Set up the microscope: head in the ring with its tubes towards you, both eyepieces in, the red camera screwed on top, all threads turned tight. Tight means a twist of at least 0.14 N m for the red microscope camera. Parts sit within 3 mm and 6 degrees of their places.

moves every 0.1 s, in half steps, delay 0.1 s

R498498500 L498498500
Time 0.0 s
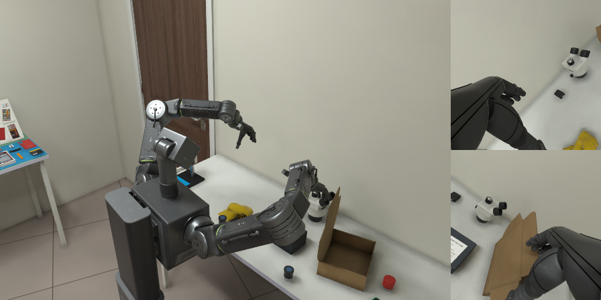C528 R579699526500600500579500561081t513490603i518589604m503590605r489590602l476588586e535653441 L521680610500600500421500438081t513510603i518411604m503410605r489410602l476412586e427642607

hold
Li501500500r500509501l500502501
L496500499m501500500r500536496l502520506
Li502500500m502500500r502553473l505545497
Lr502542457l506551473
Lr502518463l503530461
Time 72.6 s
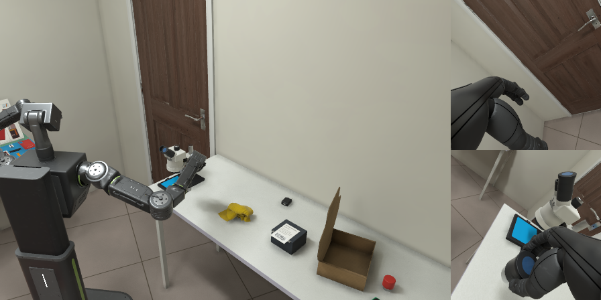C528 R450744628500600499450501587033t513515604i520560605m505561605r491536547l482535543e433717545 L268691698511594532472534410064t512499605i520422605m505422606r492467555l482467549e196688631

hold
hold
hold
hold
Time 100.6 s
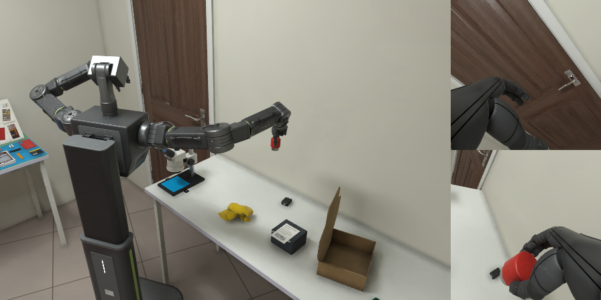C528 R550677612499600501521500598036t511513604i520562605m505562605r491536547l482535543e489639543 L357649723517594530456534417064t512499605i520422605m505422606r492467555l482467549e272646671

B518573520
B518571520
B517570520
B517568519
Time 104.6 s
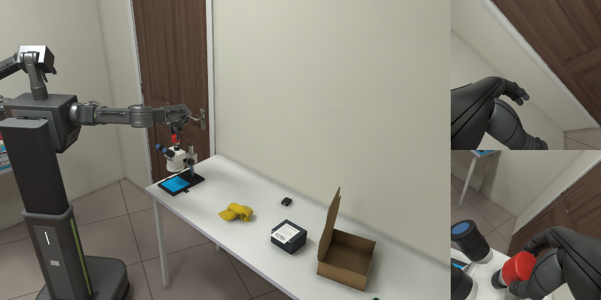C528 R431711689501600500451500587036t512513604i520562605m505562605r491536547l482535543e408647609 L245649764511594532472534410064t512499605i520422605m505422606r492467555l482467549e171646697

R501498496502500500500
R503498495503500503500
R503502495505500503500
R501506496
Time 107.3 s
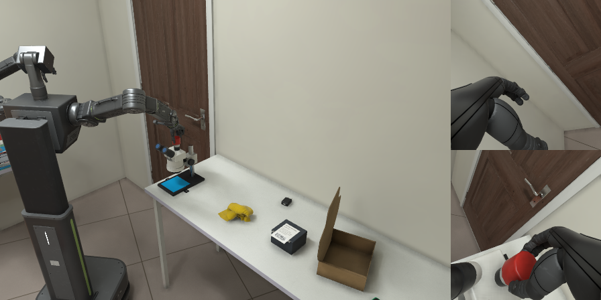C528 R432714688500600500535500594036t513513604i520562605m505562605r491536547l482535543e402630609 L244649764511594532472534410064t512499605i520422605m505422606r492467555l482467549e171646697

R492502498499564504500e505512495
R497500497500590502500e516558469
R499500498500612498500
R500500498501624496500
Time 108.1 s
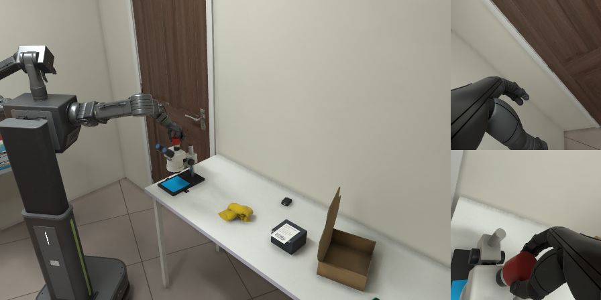C528 R432714688499600501600501505036t510513604i520562605m505562605r491536547l482535543e409637616 L244649764511594532472534410064t512499605i520422605m505422606r492467555l482467549e171646697

R499500498498580500500e509460591
R497500497498574500500e498444594
R499500498498586501500e490440609
R499500498498604501500e483446619
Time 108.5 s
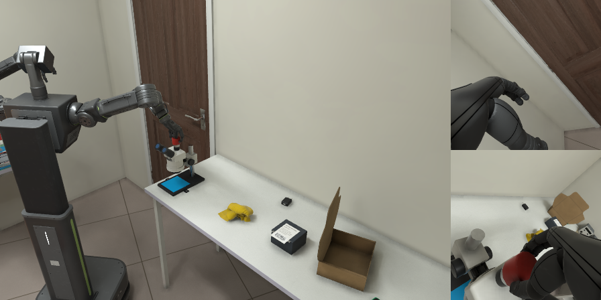C528 R432714688500600500590501456036t511513604i520561605m505562605r491536547l482535543e411632631 L244649764511594532472534410064t512499605i520422605m505422606r492467555l482467549e171646697

R499500498498618501500e477454622
R497500497498624500500t505527493e468460622
R497500497498626500500e463468619
R497500497500626500500e461478612
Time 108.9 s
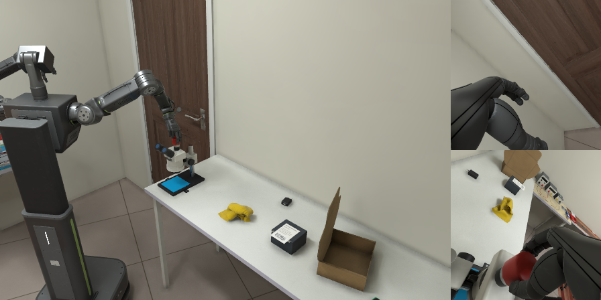C528 R432714688499600499541500409036t512513604i520561605m505562605r491536547l482535543e407623651 L244649764511594532472534410064t512499605i520422605m505422606r492467555l482467549e171646697

R499500498500620500500e464492598
R500500500500612500500e475508576
R500500500500592500500
R502500499500570500500e500518525
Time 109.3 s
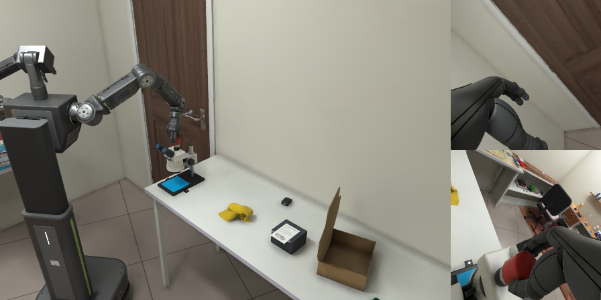C528 R431714688499600500471499404036t513513604i520562605m505562605r491536547l482535543e401621669 L244649764511594532472534410064t512499605i520422605m505422606r492467555l482467549e171646697

R502500499500542500500
R502500499500520500500t502526494
hold
hold
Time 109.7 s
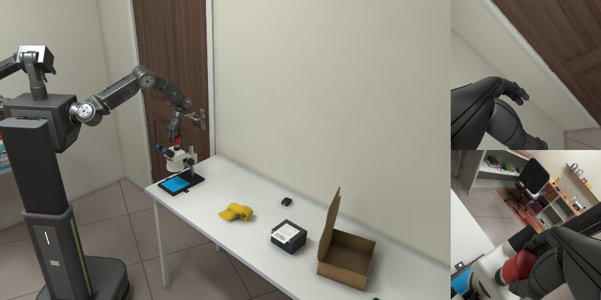C528 R431714688499600500448500414036t513514604i520562605m505562605r491536547l482535543e401623672 L244649764511594532472534410064t512499605i520422605m505422606r492467555l482467549e171646697

R500500498500500500500
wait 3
R500500498500494500500t502523494i498486497m500487496
R503500497500488500500t501510499i499494499m500494499
R503500497502468500500t500499500i500501500m500500501
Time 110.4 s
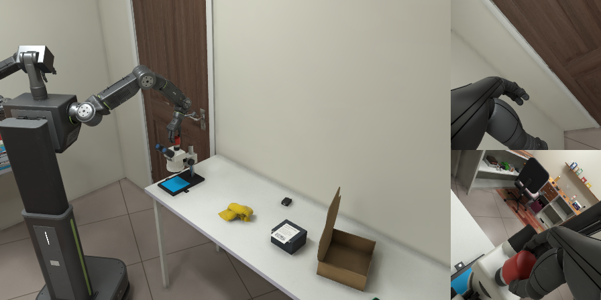C528 R431714688500600500449500414037t513514604i520563605m505563605r491536547l482535543e401623672 L244649764511594532472534410064t512499605i520422605m505422606r492467555l482467549e171646697

R501502496502444500500m500501500
R501502496502414500500t500498500i500501500m500501500
R501500496500390500500t500498500i500501500m500501499
R501496496500376500500t500496500i500503500m500503500e480458481
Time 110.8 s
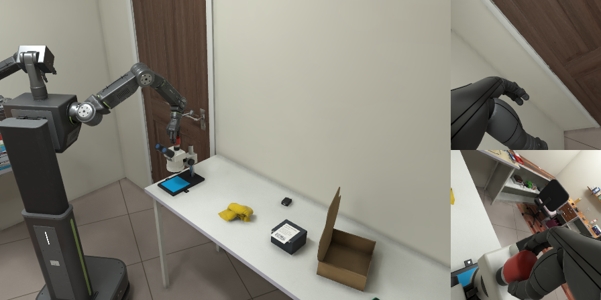C528 R432715688500600500482500402041t513511604i520565605m505565606r491536547l482535543e399620672 L244649764511594532472534410064t512499605i520422605m505422606r492467555l482467549e171646697

R497496497500370502500t500495500i500507500m500507499r500500501l500500502e501466445
R497498497501370502500i500505500m500505500r500498505l500499503e518478416
R498498500502370500500t500499500r500499504l501498505e526490399
R500500500502370499500l500499503e517488405
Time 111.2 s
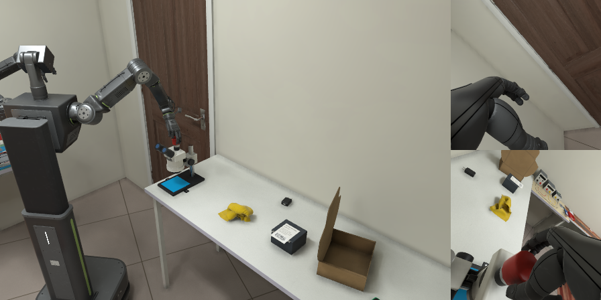C528 R432714688498600500555501417052t513507604i520571605m505571605r491534550l481534545e398614665 L244649764511594532472534410064t512499605i520422605m505422606r492467555l482467549e171646697

R500500502502370499500r501499503l500500502
R498500501502370499500m501500500l500500501e500484414
R496498499502370499500r500499503l501500501
R496498499502370499500l501499502
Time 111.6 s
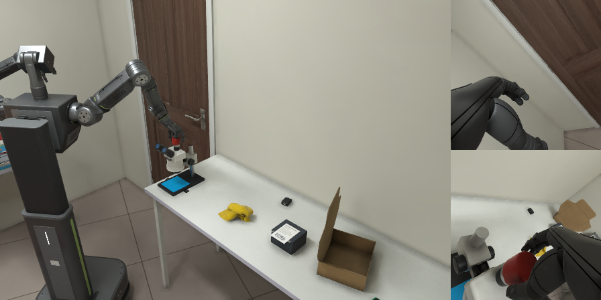C528 R432714688499600500598501480051t513507604i520571605m505571606r492533554l482533548e400611649 L244649764511594532472534410064t512499605i520422605m505422606r492467555l482467549e171646697

R497498495502370499500l500500501
R499498496502370500500l500500501
R499500496502370500500
R501500496502372500500
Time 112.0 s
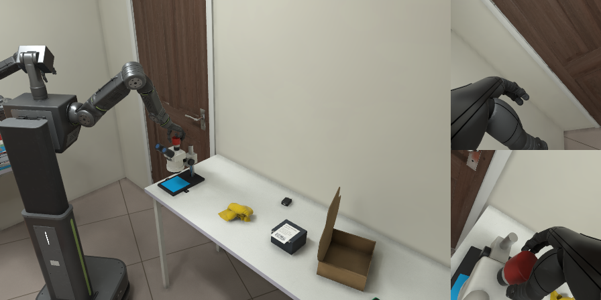C528 R431714688499600500583501555051t513507604i520571605m506571605r491533555l482533550e399610634 L244649764511594532472534410064t512499605i520422605m505422606r492467555l482467549e171646697

R501500496502372499500
R501498494502372499500
R499498494502370499500
R499498496500370500500
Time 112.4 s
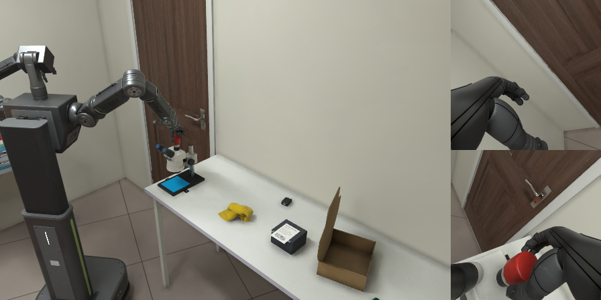C528 R432714688499600500521500598051t513507604i520571605m506571605r491533555l482533550e401615624 L244649764511594532472534410064t512499605i520422605m505422606r492467555l482467549e171646697

R501498496500374500500e538562511
R501500496500392500500
R501500496502414500500
R499498496500448502500
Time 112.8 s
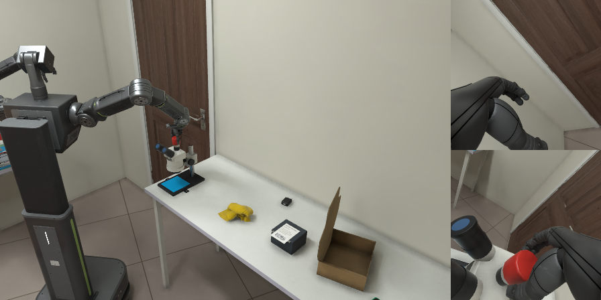C528 R432714688500600500451500587051t513507604i520571605m506571605r491533555l482533550e407625624 L245649764511594532472534410064t512499605i520422605m505422606r492467555l482467549e171646697

R497498497500474502500
hold
hold
hold
